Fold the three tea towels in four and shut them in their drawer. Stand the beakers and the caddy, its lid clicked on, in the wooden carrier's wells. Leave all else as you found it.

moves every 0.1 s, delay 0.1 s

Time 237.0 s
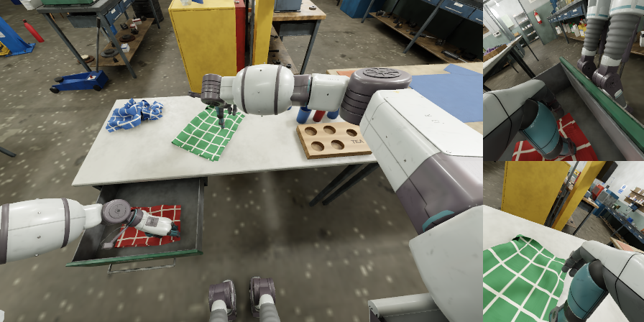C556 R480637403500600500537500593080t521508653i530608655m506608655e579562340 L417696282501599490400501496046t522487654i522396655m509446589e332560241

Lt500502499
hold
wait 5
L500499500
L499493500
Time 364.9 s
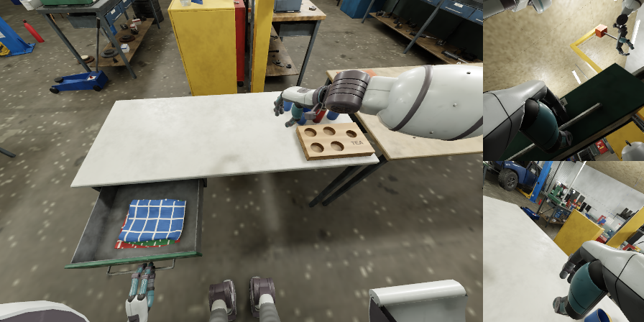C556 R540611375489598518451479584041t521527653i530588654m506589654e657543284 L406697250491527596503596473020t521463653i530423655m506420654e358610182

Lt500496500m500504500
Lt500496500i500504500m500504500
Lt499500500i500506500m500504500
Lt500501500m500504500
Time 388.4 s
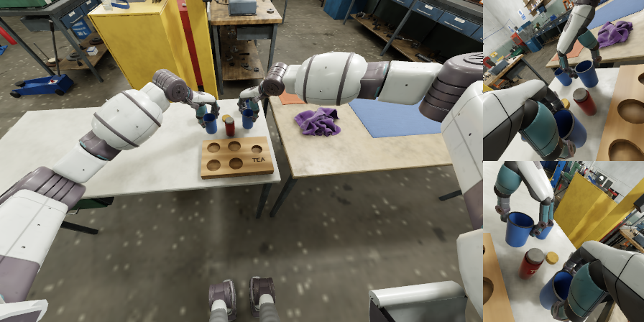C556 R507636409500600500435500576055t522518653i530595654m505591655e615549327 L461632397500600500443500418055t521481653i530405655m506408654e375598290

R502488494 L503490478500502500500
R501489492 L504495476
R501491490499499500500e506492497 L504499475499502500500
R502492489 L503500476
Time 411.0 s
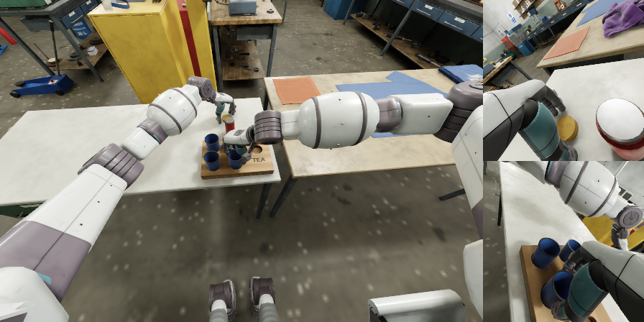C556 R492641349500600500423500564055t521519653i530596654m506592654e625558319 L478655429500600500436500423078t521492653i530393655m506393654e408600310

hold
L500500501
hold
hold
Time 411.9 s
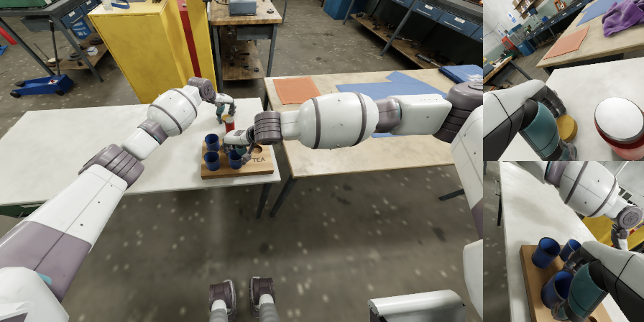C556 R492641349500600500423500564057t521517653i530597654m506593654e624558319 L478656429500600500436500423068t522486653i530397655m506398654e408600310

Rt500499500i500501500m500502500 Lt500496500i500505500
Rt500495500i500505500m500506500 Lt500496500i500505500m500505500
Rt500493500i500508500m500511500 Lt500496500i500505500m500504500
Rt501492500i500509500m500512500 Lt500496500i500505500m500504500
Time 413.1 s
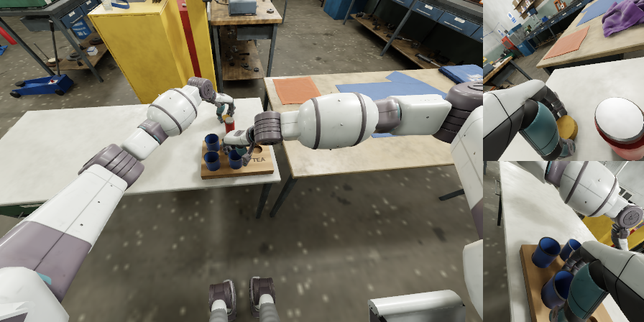C556 R492641349500600500423500564078t521509653i530607654m505607654e624558319 L478656429500600500437500423048t522479653i530409654m506413655e408600310

Lt500499500m500501500
Lt500492499i500503500m500501499
Lt500485498i500507499m501503499
Lt501481497i500510499m500506498
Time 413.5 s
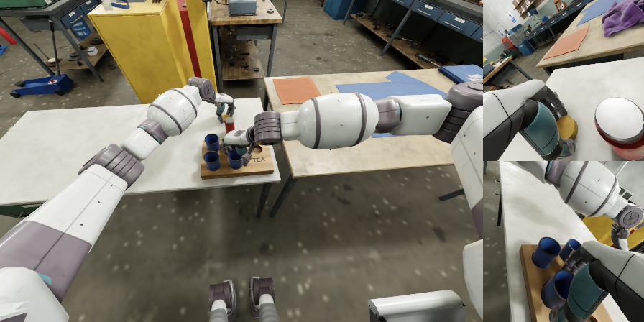C556 R492641349500600500423500564078t521509653i530607654m505607654e624558319 L478656429500600500436500423045t522477653i530410654m506414655e408600310

hold
Lt501483497i499511498m500508498
hold
hold
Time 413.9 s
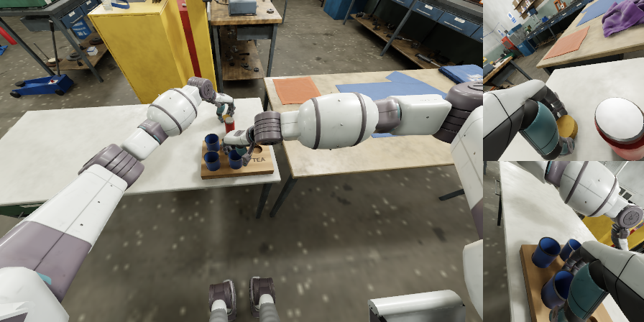C556 R492641349500600500423500564078t521509653i530607654m505607654e624558319 L478656429500600500436500423043t522476653i530410654m505415655e408600310

L500493500
R500499500 L500485500
R500493500 L498475500e491489503
R500486499 L495470499
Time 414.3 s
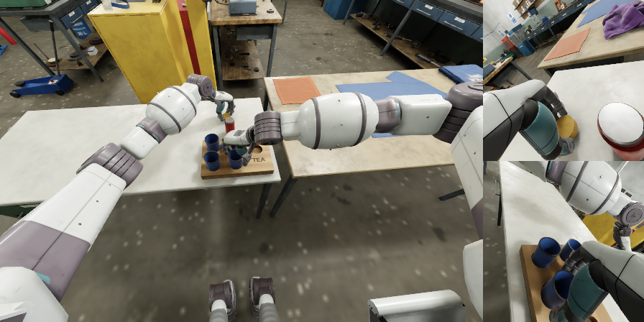C556 R492641349500600500423500564078t521509653i530607654m505607654e624558319 L478652429500600500437500423043t522476653i530411654m505415655e407600310

R500477499e502484501 L486469497
R500470501e503480501 L479473494
R501468507e503479501 L473478493
R502471514500501500500e501480502 L472481492
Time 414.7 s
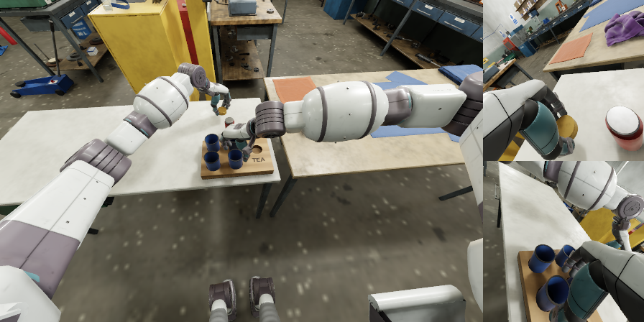C556 R492631350500600500423500564078t521509653i530607654m506607654e625553320 L472641428499600501437500423043t522476653i530411654m505415655e401595310

R502478522500502500500 L472482492
R500484529500502500500 L472481492499501499500
R498491532500503500500 L471481491499502499500
R496494533500503500500 L471482490
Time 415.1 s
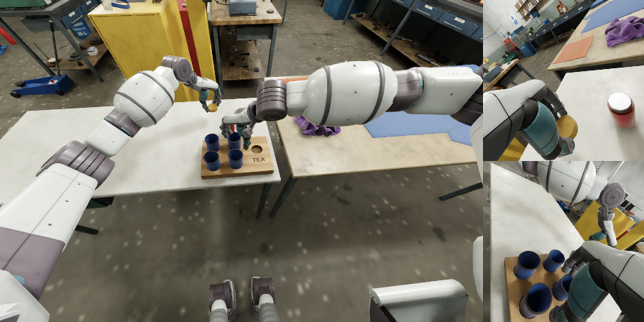C556 R493623359500600500424500566078t521509653i530607654m506607654e625546320 L460633424500600500436500423043t522476653i530411654m505415655e391593307

R495496533500503500500 L471483488500502500500
R495496534500502500500e486494510 L471484488
R495497533500503500500e486494510 L471486486
R495498533501503500500e486496509 L471487486499501500500
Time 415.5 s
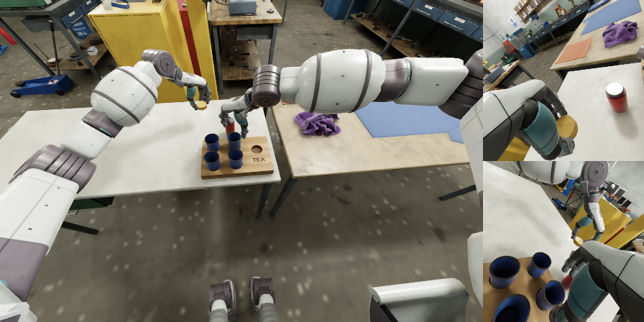C556 R491621372500600499427501568078t521509653i530607654m506607654e621545324 L448626419500600501434501425043t522476653i530411654m505415655e382591302

R494499533501503500500 L473489487499502500500
R494499533 L477491489
R494500533500502500500 L483495491
R494501533500503500500 L488496494t500483497m501507498
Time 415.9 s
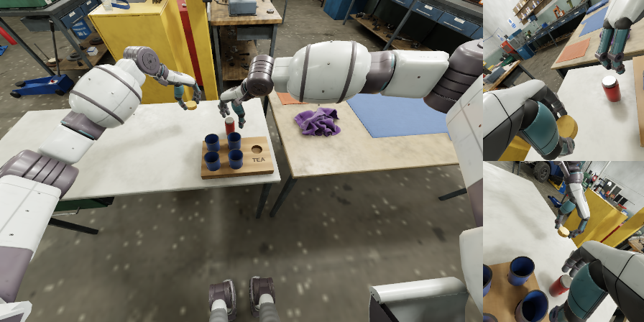C556 R488621386500600500429500571078t521509653i530607654m506607654e615544328 L438622414500600500433500426043t522476653i530411654m505415655e374589296

R492503532501503500500e481501511 L493497497500501500500
R491509530501503500500e480503511
R490516525501503500500e481508509 L500500500
R492523519e485512506
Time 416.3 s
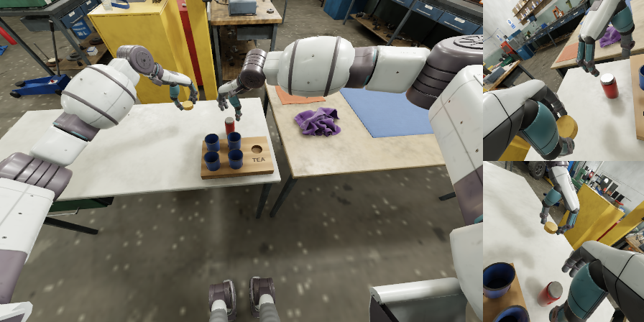C556 R485623399500600499432501574078t521509653i530607654m506607654e607544332 L435621413500600500432500427043t521476653i530411654m506415655e372588294

R496529509e490515503
R499532503501501500500e494518501
R500530500e496517500
R500527500e497514499
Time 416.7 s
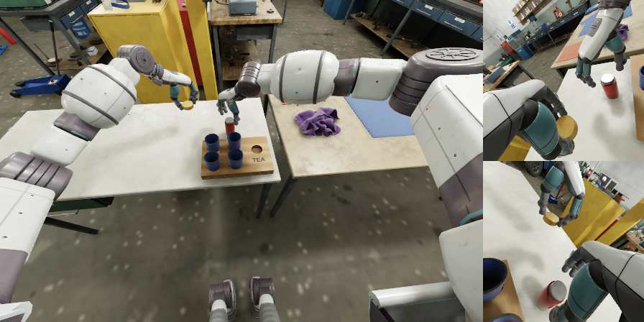C556 R483635402500600500434500575078t521509653i530607654m506607654e602550334 L436621413500600500432500427043t521476653i530411654m506415655e372588294

R501521500
R500514500
R500508499
hold
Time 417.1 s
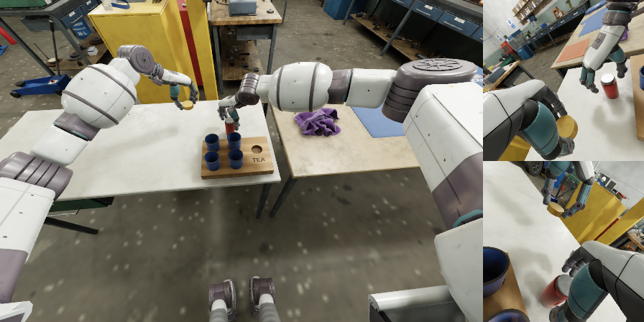C556 R483643402500600500434500575078t521509653i530607654m506607654e601555334 L436621413500600500432500427043t521476653i530411654m506415655e372588294

hold
hold
Rt500504500i500497500m500498500
Rt500507500i500494500m500495500
hold
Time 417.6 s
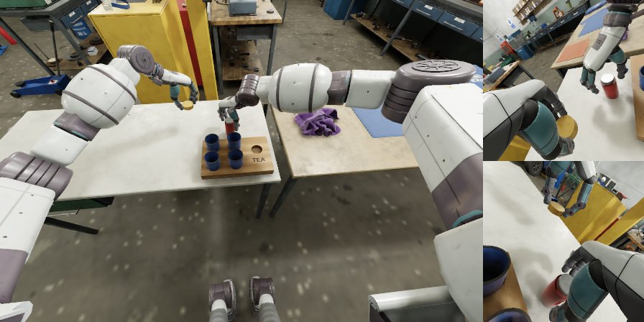C556 R483643402500600500434500575075t522510653i530606654m506606654e601556334 L436621413500600500432500427043t521476653i530411654m506415655e372588294

Rt500505500i500494500m500495500
Rt500504500i500495500m500496500
Ri500495500m500495500
Rt500504500i500495500m500496500
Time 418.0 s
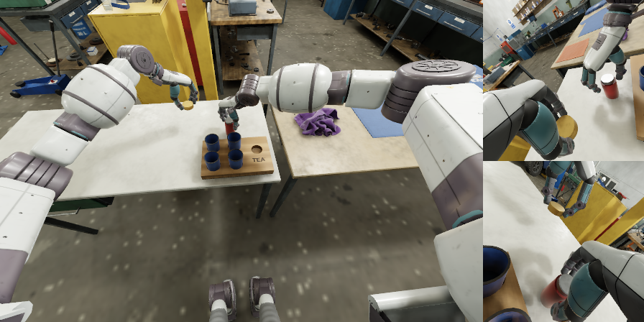C556 R483643402500600500434500575062t522517653i530599654m506600654e601556334 L436621413500600500432500426043t521476653i530411654m506415655e372588294

Ri500495500m500496500
Rt500504500i500495500m500496500
Rt500504500i500496500m500496500
Rt500504500i500496500m500496500
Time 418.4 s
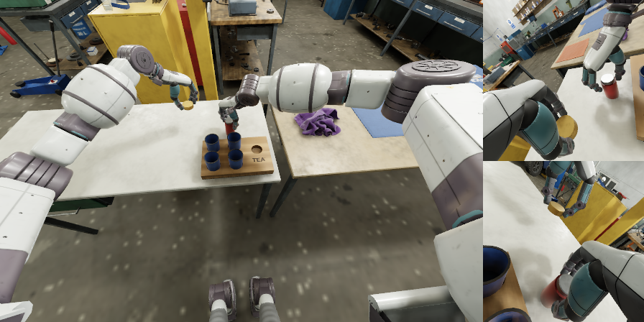C556 R483643402500600500434500575053t522521653i530593654m506595654e601556334 L436621413500600500432500427043t521476653i530411654m506415655e372588294

Rt500504500i500496500m500496500
Rt500504500i500496500m500496500
Rt500499500i500499500m500496500
Ri500501500m500496501
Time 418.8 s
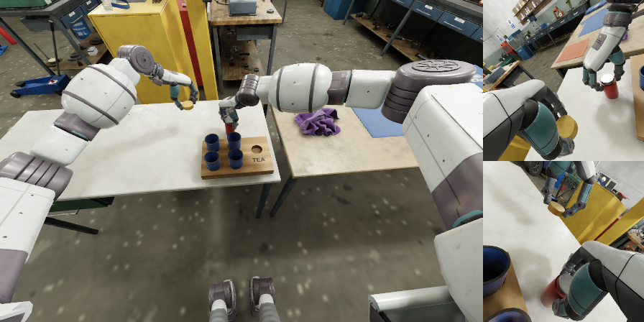C556 R483643402500600500434500575046t522524653i530589654m506590654e601556334 L436621413500600500432500426043t521476653i530411654m506415655e372588294

Rm500496501
Rm500496500
Rm500494500
Rm500494500
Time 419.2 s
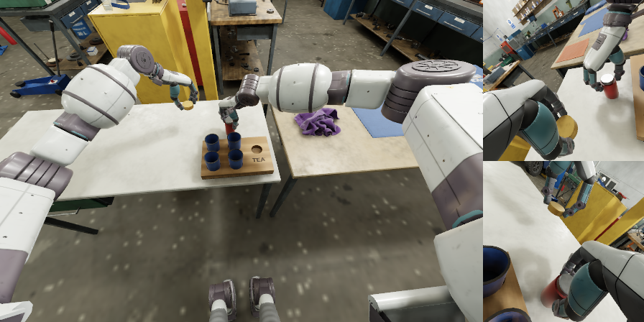C556 R483643402500600500434500575045t521522653i530590654m506585655e601556334 L436621413500600500432500426043t521476653i530411654m506415655e372588294

Rt500502500m500500499
Rt500507499i500497499m500500499
Rt500513498i500493499m500499499
Rt501515498i500491499m500496499
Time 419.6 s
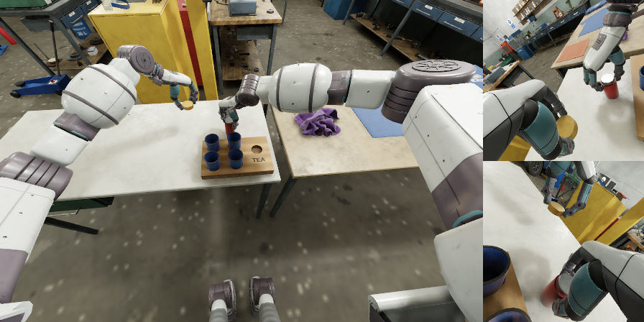C556 R483643402500600500434500575042t522524653i530589654m506584654e601556334 L436621413500600500432500426043t521476653i530411654m506415655e372588294

Rt501513498
Rt501513498i500490498m500494498
Rt501513498
hold
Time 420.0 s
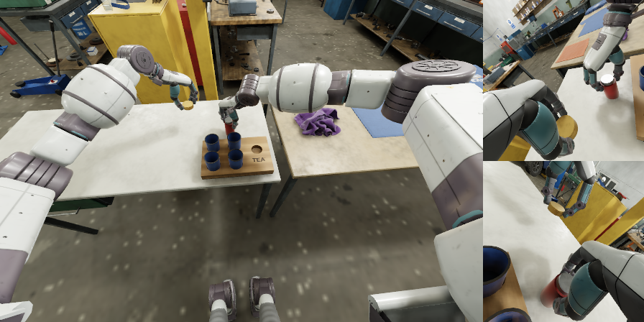C556 R483643402500600500434500575039t521526653i530589654m505582654e601556334 L436621413500600500432500426043t521476653i530411654m506415655e372588294

R500499500
R501494500
R502487501
R505479501
